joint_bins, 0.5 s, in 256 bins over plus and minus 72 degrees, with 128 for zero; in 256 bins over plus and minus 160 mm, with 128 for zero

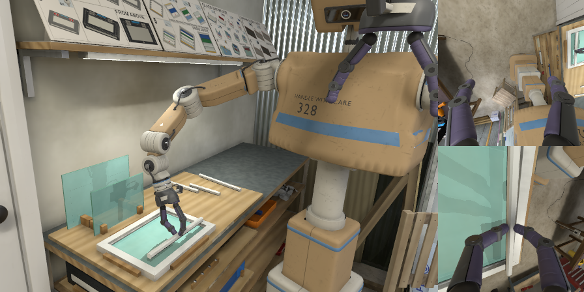R joints 66 42 -104 61 -50 22 7, 383 -318 69, -8 41 -91, -24 88 41, 7, tips 0 -11 145, 0 12 146. L joints 156 5 -145 83 -60 70 -117, 395 211 564, 0 0 -100, 0 -100 0, 126, tips 0 75 146, 0 -74 147. Torso joints 681. Base. Camera 879 355 607, -68 -68 -28, -72 70 4

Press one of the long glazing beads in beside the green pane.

127 126 128 126 129 128 128 0 128 128 128 128 128 128 128 128 128 128 128 128 128 255 128 128 128 128 128 128 128 128 128 128
